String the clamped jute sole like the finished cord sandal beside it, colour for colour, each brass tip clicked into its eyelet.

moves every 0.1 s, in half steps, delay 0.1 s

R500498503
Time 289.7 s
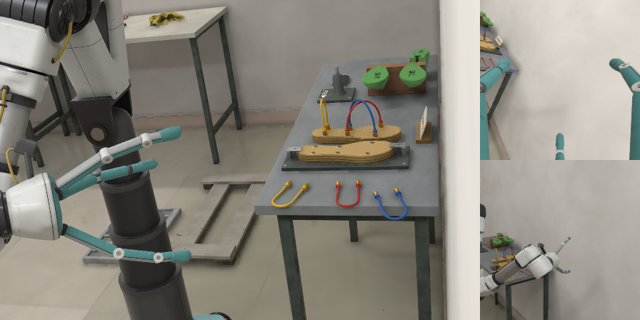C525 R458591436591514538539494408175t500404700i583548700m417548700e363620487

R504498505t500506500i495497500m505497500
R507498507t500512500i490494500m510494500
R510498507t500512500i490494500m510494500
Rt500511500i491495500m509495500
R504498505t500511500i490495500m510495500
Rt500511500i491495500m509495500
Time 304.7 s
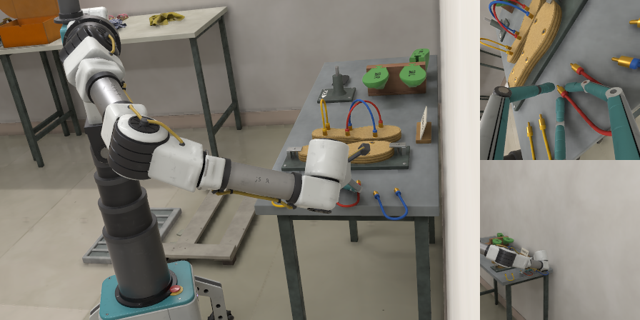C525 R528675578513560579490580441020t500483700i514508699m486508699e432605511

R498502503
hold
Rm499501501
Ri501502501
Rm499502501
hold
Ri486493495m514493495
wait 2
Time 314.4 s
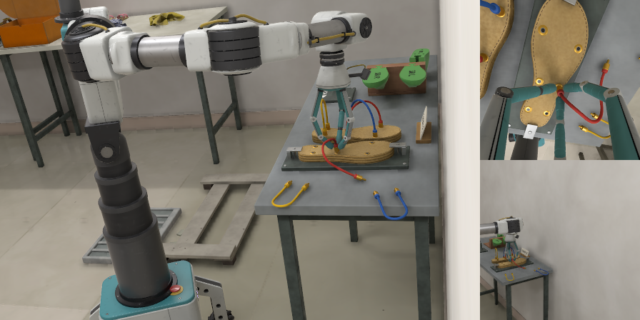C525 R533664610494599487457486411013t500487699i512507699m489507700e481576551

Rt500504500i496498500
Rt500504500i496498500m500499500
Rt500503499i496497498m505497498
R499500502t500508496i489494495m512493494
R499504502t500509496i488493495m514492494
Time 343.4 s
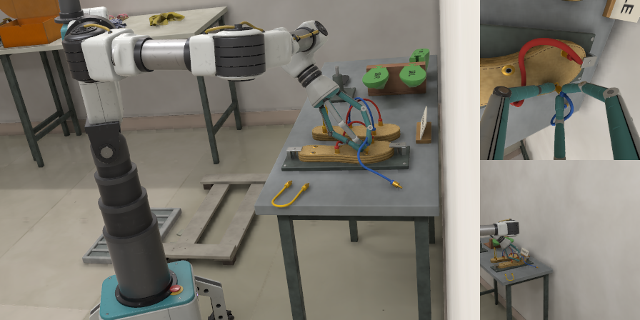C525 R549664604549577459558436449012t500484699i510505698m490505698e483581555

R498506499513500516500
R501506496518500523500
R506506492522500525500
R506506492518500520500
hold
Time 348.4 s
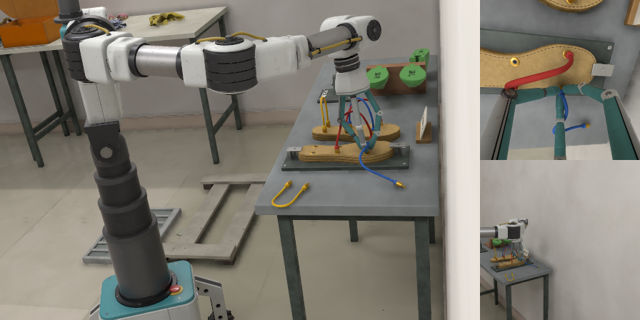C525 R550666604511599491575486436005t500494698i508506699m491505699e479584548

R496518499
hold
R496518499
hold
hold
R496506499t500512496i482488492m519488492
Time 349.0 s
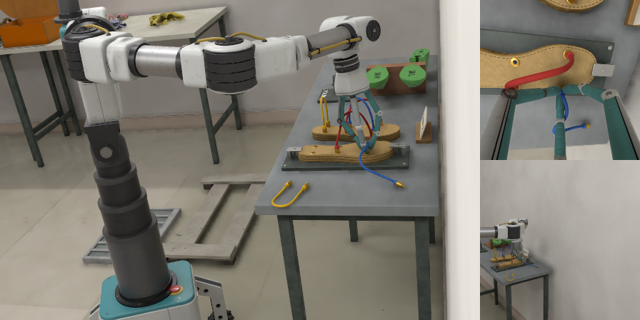C525 R550666604512599491575485436005t500495698i508506699m491506699e479585547

R496496499t500502499i492494496m509494496
R496490499t500491501i503500499m497501499e500490500
R493484500500502500500t500488501i507503500m493504500
R493472500501510498500t500488502i507503501m492504501
R493458500501522496500t500494501m495503501
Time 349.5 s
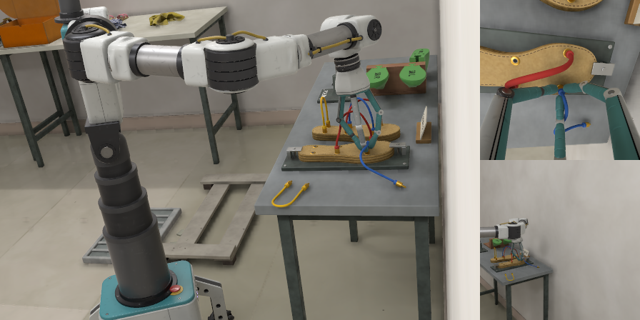C525 R550665603511599491575486435014t500487699i512507699m489507698e479583547

R495448494502542490500t500499500i502501500
R498444486503562485500
R500444476505578479500i499500500
R503448468506586477500
R506456460509588477500
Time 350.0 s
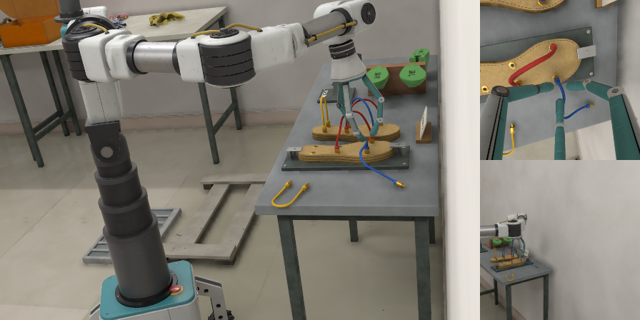C525 R549655601516598489549482415025t500481699i516509699m484509699e477579544

R508462454510588475500
R509468450512586472500
R510474448514586470500
R512482445515586472500
R510490444518586471500
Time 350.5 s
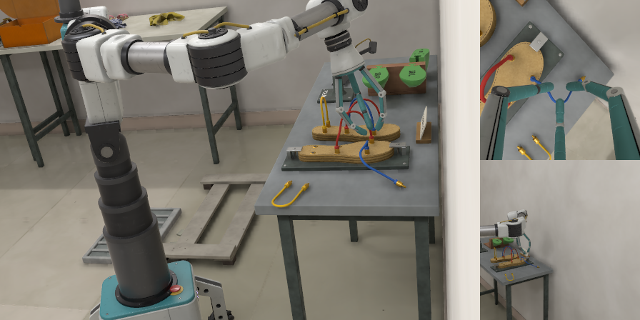C525 R552647591525595483485486402024t500481699i516509700m484509699e472577538

R512500445519584469500
R512510445520584468500e475508470
R510524451520582468500
R508536457523582467500
R505546469524582466500
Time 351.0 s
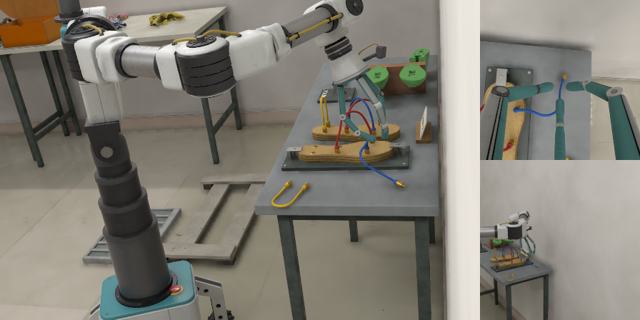C525 R556649577535591477426511434024t500481699i516509700m484509699e466579531

R502554477527582465500
R500558486528580464500
R499560492529578462500
R498558496532578461500
R497554498532576461500
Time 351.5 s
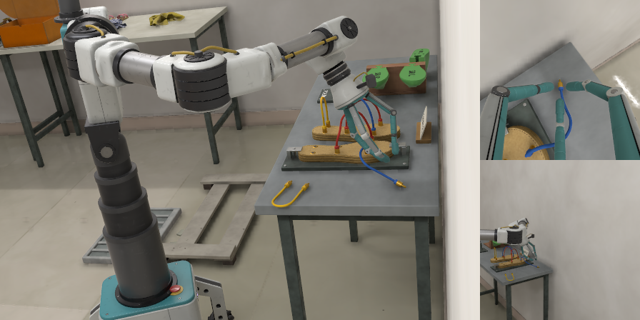C525 R557660572542587472409539483024t500481699i516509700m484509699e465585529

R497546500532572461500
R496538502530566465500
R495526504525550471500e497518500
R496514502517534480500
R496506502510518490500
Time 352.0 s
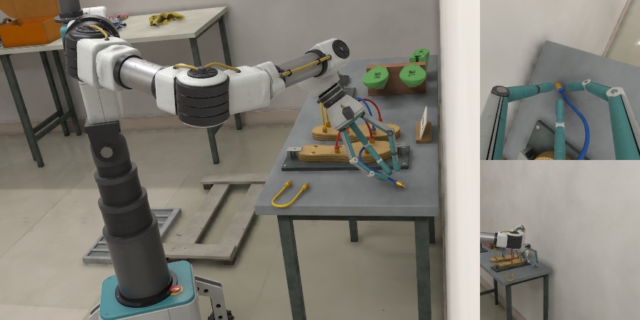C525 R557669572549581468428558537024t500481699i516509700m484509699e464592530

hold
hold
hold
hold
R507500500500502500500t500502500i499499500m502499500
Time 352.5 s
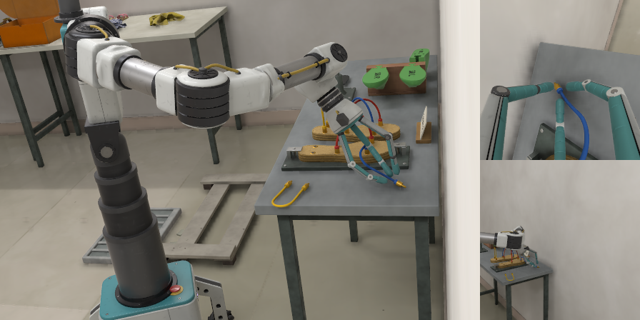C525 R557670572550580467434560545024t500481699i516509700m484509699e464592530

R518504498500506500500t500505499i493496498m507496498
R521510498502508501500t500501500i499499500m502499500
R518512498500510503500
R511512498
R506510502
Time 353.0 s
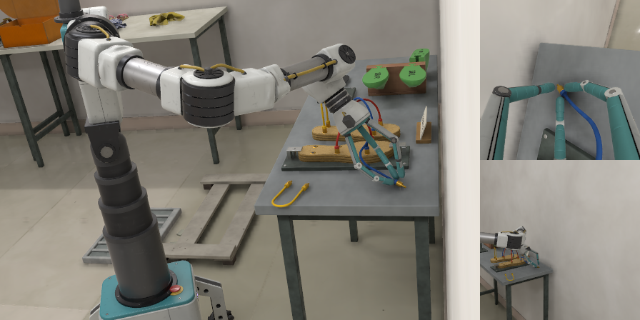C525 R561672571548581465435559548019t500483699i514508699m487508699e466593532

R502508501
hold
hold
R496498502
hold
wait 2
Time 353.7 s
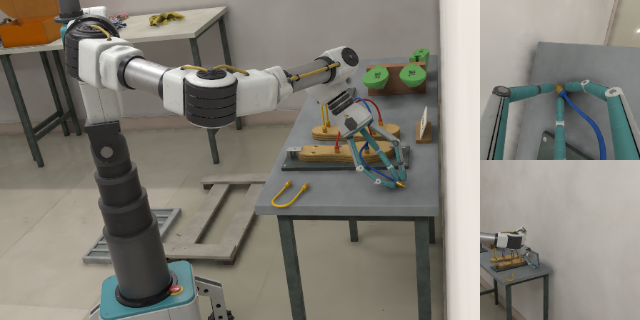C525 R561674571547581465435559549020t500483699i514508699m486508699e467594533

Ri492495499m508495499
Ri488493495m512493495
Ri488493495m512493495
Ri487495495m513495495
Ri485498495m515497495
Rm515498495
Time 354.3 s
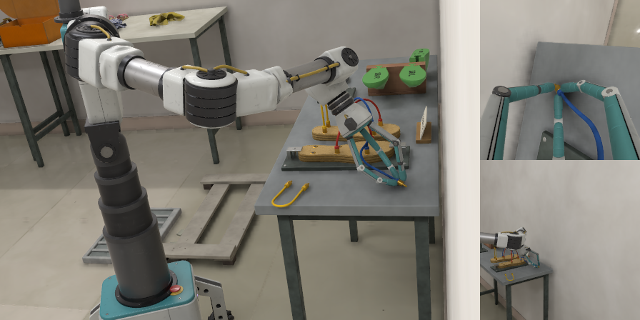C525 R561674571547581465435559549011t500483699i510502698m491502697e467594533

hold
hold
hold
R499490502496492502500
R499478504490480508500
R501456513481460516500
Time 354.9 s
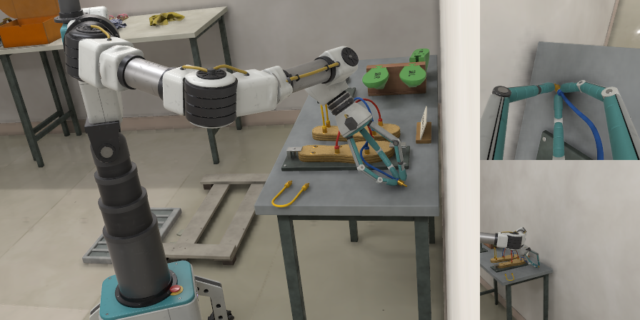C525 R561674571547581465434559547011t500483699i510502698m491502697e467594533

R502436521471442524500
R503416534465428529500
R502408543461420531500
R498404552461418531500
R494406557459416530500
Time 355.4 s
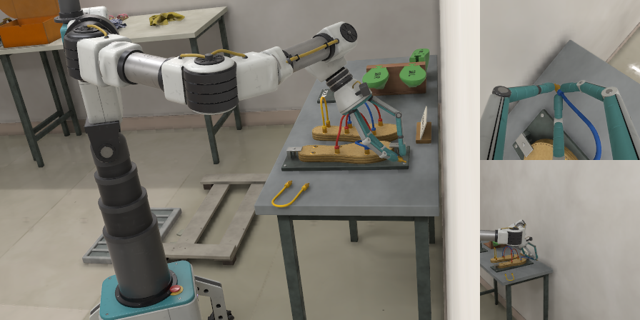C525 R562659577547583469413549498011t500483699i510502698m491502697e468587534

R489408564460416528500e516450516
R484412567459414527500e516450519
R479416571459414527500e517450522
R473420574459414527500
R466428576460414526500
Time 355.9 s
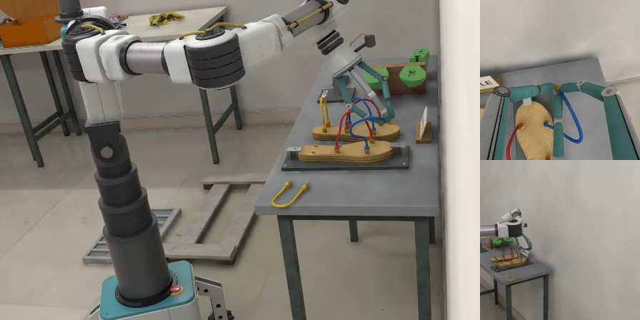C525 R560641591548584474427521435011t500483699i510502698m491502697e472577538

R459434576460414526500
R449446579461414524500
R440458578459414523500
R431482576461414521500
R427504569461414521500
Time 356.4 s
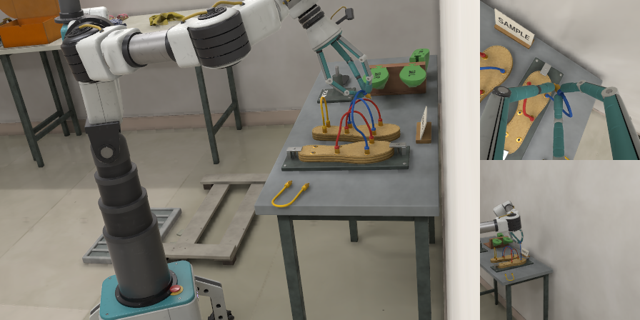C525 R551630607547586479479488403011t500483699i510502698m491502697e475568543

R430536558462414520500
R437560544460412518500e502506501
R448582529461412517500
R460592518461412517500
R471596509462412515500
